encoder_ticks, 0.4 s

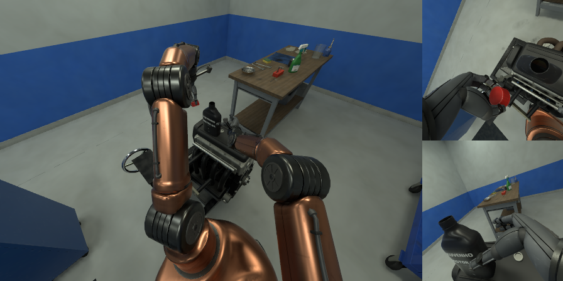R joints -48 75 -1 72 12 -26 54, 495 413 1106, 6 93 -37, 100 -6 0, 81, tips 13 -10 103, 18 89 104, 3 90 105, -11 90 102. L joints 24 27 -22 62 -13 77 44, 402 543 1195, -12 -49 -86, -5 -86 50, 29, tips 11 -17 104, 24 -60 105, 4 -58 105, -8 -36 47. Torso joints 218. Camera 36 56 1604, 46 46 -76, 71 -71 0
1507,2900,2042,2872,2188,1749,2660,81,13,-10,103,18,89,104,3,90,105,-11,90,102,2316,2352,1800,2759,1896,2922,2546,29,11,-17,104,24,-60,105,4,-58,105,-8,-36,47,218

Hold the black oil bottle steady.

1507,2899,2042,2874,2189,1748,2661,81,13,-10,103,18,89,104,3,90,105,-11,90,102,2172,2487,1700,2582,1781,3055,2902,14,18,-59,84,17,-35,95,4,-39,96,-8,-37,47,218
